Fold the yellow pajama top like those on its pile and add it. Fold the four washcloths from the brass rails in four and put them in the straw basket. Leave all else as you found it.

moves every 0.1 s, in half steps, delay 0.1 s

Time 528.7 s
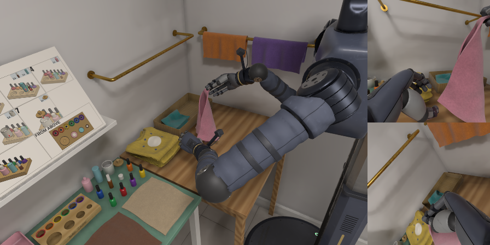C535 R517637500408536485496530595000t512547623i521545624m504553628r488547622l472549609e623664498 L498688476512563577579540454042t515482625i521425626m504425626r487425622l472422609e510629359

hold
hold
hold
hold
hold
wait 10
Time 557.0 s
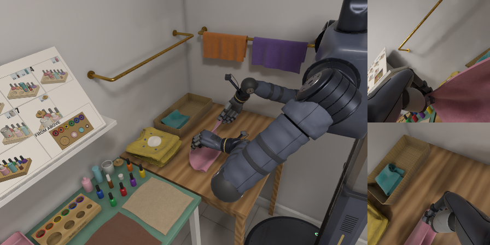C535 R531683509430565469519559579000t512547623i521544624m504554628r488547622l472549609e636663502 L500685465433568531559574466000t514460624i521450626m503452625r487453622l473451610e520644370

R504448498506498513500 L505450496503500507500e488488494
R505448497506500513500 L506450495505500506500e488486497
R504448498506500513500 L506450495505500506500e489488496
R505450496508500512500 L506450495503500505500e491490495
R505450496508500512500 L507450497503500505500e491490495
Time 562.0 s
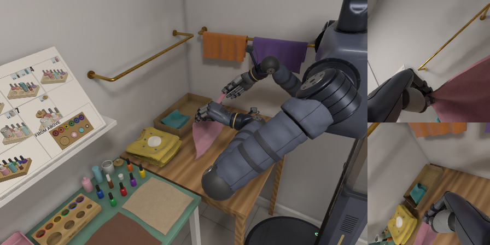C535 R536645505415547477503548588000t512548623i521544624m504554628r488547622l472549609e637663503 L506648461425556536548583472000t514460624i521450626m503451626r487453622l473451610e513637366

R505504497499500498500e503498505 L507504497
R508506494497500495500e501498502 L508506494
R510508493495500494500 L510508493499500498500
R512510492495500494500 L512512492
R512512492494500492500 L514512491499500498500
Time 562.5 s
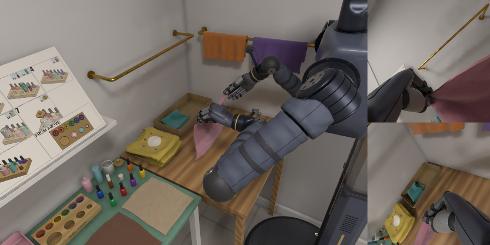C535 R538647504417550476505550586000t512548623i521544624m504554628r488547622l472549609e637663504 L508650460426557535549582471000t514460624i521450626m503451626r487453622l473451610e514637366

R512512492494500492500 L512512492
R510512493496500491500 L510514493499500498500
R508514494496500491500 L508516494
R506514495493500490500 L506516495499500498500e501502502
R505516496494500492500 L505516496
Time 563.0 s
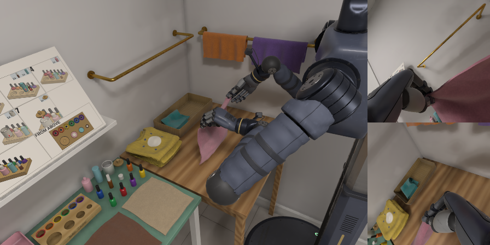C535 R541651502421555473509554584000t512548623i521544624m504554628r488547622l472549609e637663502 L511653458426558535550582471000t514460624i521450626m503451626r487453622l473451610e516639365

R504516498497500493500 L504514498499500498500
R504516498497500495500 L504516498498500496500
R504514498496500497500 L504514498
R502512499 L504512498
R500508500499500498500 L502508499
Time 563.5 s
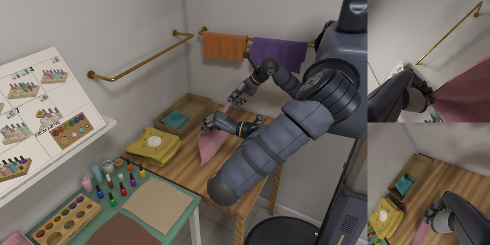C535 R542655501423557471511556582000t512548623i521544624m504554628r488547622l472549609e637664501 L512658457427560534552580470000t514460624i521450626m503451626r487453622l473451610e517640364

L500504500
R500502500
hold
hold
hold
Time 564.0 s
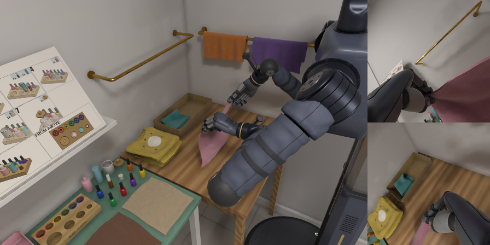C535 R541656502424558471512556582000t512548623i521544624m504554628r488547622l472549609e638664501 L512658457428560535552580470000t514460624i521450626m503451626r487453622l473451610e517640364

L500502500
R497504504 L496504502499500498500
R494508505 L493508503
R488514508 L488512508
R485516510 L485516511
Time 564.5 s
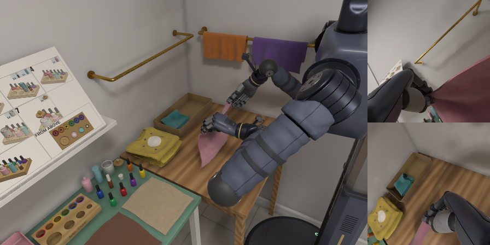C535 R541657502424558471512556582000t512548623i521544624m504554628r488547622l472549609e638664501 L511660458428560534552580470000t514460624i521450626m503451626r487453622l473451610e517640364

R482518513 L482520513499500498500
R480520514e495496509 L480520514
R478520515 L478520515499500498500
R476518516499500498500 L476518516499500498500e493494512
R476516518 L475516517
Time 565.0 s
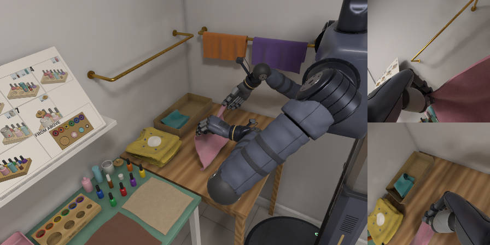C535 R535662506424558471512556582000t512548623i521544624m504554628r488547622l472549609e637663502 L505665461429561534553579469000t514460624i521450626m503451626r487453622l473451610e517641366

R475516517 L475516517499500498500
R476516516499500498500 L475516517
R476516516 L476516516499500498500
R478518515499500498500 L479518517499500498500
R480522514 L480520514499500498500
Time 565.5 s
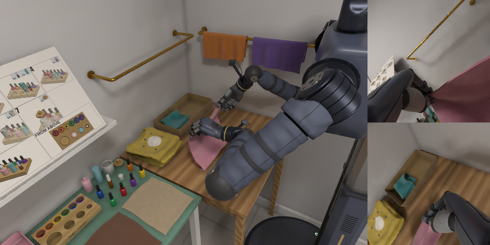C535 R529667510425559470513557581000t512548623i521544624m504554628r488547622l472549609e633663503 L499670466430563533555578469000t514460624i521450626m503451626r487453622l473451610e516640369

R480522514497500499500 L482522513498500496500
R480524514496500497500 L481524511
R484522512 L483522510499500498500
R487522511499500498500 L485520510497500499500e497498512
R490516507499500498500 L489516510
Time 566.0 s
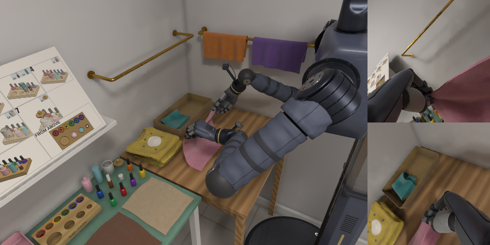C535 R524673514426560469513558580000t512548623i521544624m504554628r488547622l472549609e629663504 L494676469431565532556576468000t514460624i521450626m503451626r487453622l473451610e516641371

R492512506 L494512505499500498500
L498508501
hold
L500500500
hold
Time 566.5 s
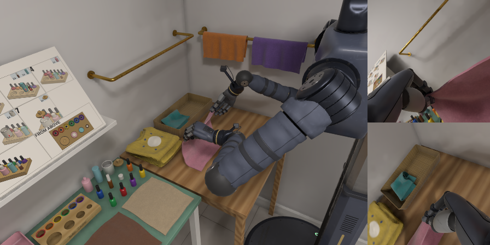C535 R522675515426560469514558580000t512548623i521544624m504554628r488547622l472549609e628663504 L492678470431565532557576467000t514460624i521450626m503451626r487453622l473451610e516641373

hold
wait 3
R496504502499500498500 L496504502
R494510505e495498509 L493510503
R491516509498500496500 L490516507499500498500
R487522511498500496500 L487520511
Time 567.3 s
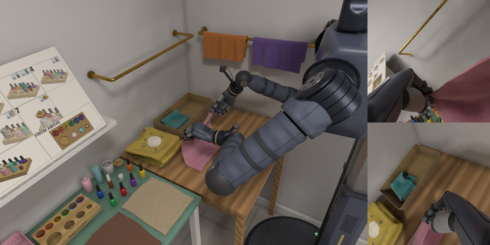C535 R522676515427561469514559580000t512548623i521544624m504554628r488547622l472549609e628663504 L492679470431565532557576467000t514460624i521450626m503451626r487453622l473451610e516641373

R485526511497500495500 L485524510499500498500
R484528512496500495500 L485528510498500496500
R485528511496500495500 L485530510
R485530511497500495500 L485530510498500496500
R485530511497500495500 L485530510e501500517
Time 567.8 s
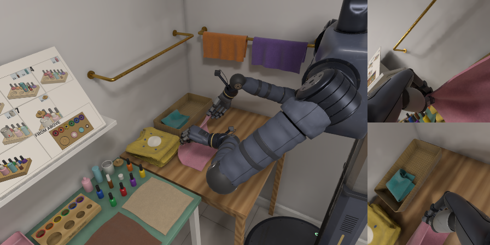C535 R518682518429562467516560578000t512548623i521544624m504554628r488547622l472549609e624662505 L488685473433567531559574466000t514460624i521450626m503451626r487453622l473451610e517642376

R485532510495500494500 L485530510499500498500
R486534509495502494500 L486532509498500496500
R488534508497502493500 L489534510
R490532507497500493500 L492528506498500496500
R495530504497500493500 L495524504
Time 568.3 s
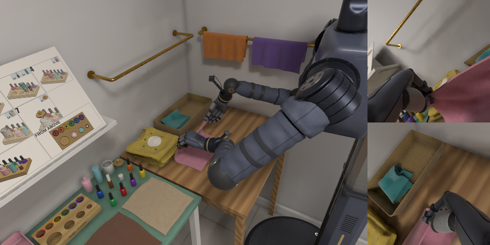C535 R514692521433565465521562576000t512548623i521544624m504554628r488547622l472549609e619662505 L484695476435569530560572465000t514460624i521450626m503451626r487453622l473451610e519644381

R504524498497500493500 L501520497497500499500
R512520492496500491500 L508518494496500497500
R520518486497502490500e507502501 L517516490498500496500
R526518481497502490500 L522514485498500496500
R530516479497502490500 L524514482e502504490
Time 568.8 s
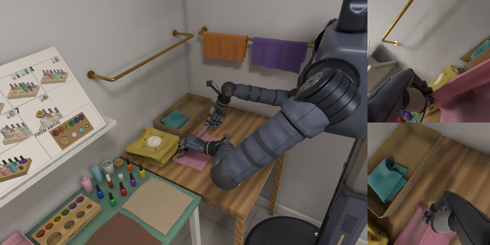C535 R516699519438569463525563574000t512548623i521544624m504554628r488547622l472549609e618662505 L485700475437572529562570464000t514460624i521450626m503451626r487453622l473451610e521645381

R530516479497500488500 L523512483499500498500
R528516480497500490500 L524512484498500496500
R526514481498502492500 L524512484
R526514481500502491500 L525512483498500496500
R526512481499500489500 L527512483
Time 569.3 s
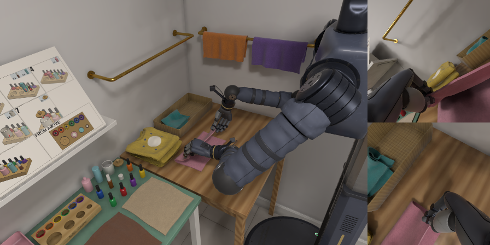C535 R523703515443573462531562572000t512548623i521544624m504554628r488547622l472549609e622663503 L491703471438574528564568463000t514460624i521450626m503451626r487453622l473451610e522647378

R526512481499500489500 L525512483499500498500
R527516483500502491500 L523514483497500499500
R525518483498502492500 L521514483496500497500
R524516484498500492500 L522516485e505504496
R522516485499500494500 L521516488e506504499
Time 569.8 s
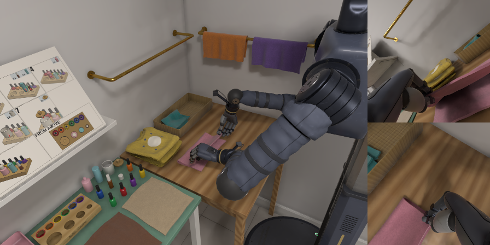C535 R530707510449577463537559571000t512548623i521544624m504554628r488547622l472549609e625664500 L497707466440575527565566462000t514460624i521450626m503451626r487453622l473451610e524649375

R520516486499500494500 L517516490499500498500
R515512490500500496500 L514512491
R512510492500500496500 L508508494
L503504496
L502502499
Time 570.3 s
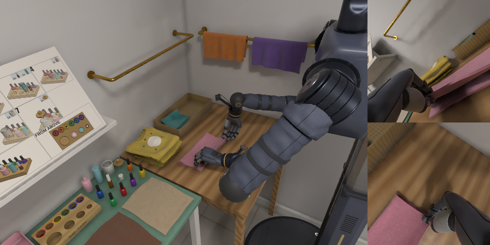C535 R535711506453580462540558571000t512548622i521544624m504554628r488547622l472549609e628665498 L502711464441576526566565462000t514460624i521450626m503451626r487453622l473451610e526650374

hold
hold
R498500501t508535478i497481489 L501500497t507459476m502513493
R496500502t506522488i499492495m501490493r499507501l498507501 L503502496t505471485i498516492m502505496r500494501l498495500
R496500502t503493500i501515503m500508498r499517501l498516502 Lt502496497i500494500m500489500r499486501l497485501
Rt503474502i499527502m500517498r499525500l500526500 Lt501515500i500482500m499483500r499479500l499480500
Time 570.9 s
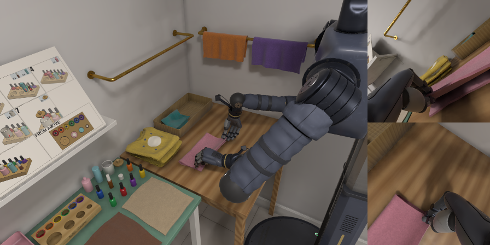C535 R535711506454580462541557571000t513548622i522544623m504554628r487549622l472550610e627665498 L503711463441576526566565462000t514460624i521449626m505451626r487452622l472450609e526650374

Rt502468503i498528503m500519497r501518500 Lt501518500i500481500m500486499r500482500
Rt501474502i499518500m500515498r501509499 Lt500518501i500485499m500487499r501491499l501492499
Rt500490500i499507499m500506499r501505499l501505499 Lt500507501i500495500m500493500r501497499l501495499
Rt499498500 Lt500501501m500497501
Ri499501500 Lt500499500r500499500l501498500
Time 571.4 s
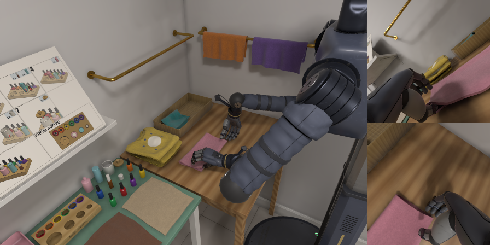C535 R535711506454580462541557571043t515517624i522574625m504576625r488573622l472577609e627665498 L503711463441576526566565462033t515478624i521429625m504430625r487430622l472429609e526650374

R501500502t500501500 Li500501500m500501500
R505500506 L505500496
R509500514e511496513 L510500489
R514498520e515496517 L516498481
R516496524 L517498476
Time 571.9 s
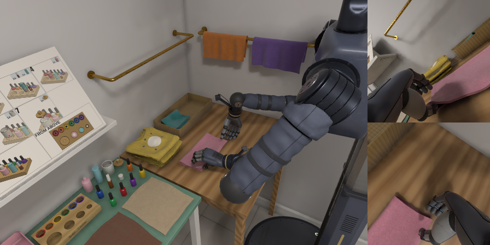C535 R536711508454580462541557571043t515518624i521575625m504576625r488576622l472578609e628664499 L504711462441576526566565462031t515476624i521430626m504430625r487429622l472427609e527650373

R514496520502500499500 L515496471501498497500
R510494517505500497500 L511492468
R503488512508500494500 L509488469501498497500
R496482511511498490500 L509486467502500495500
R490476511511498490500 L503482465501498493500e488482466
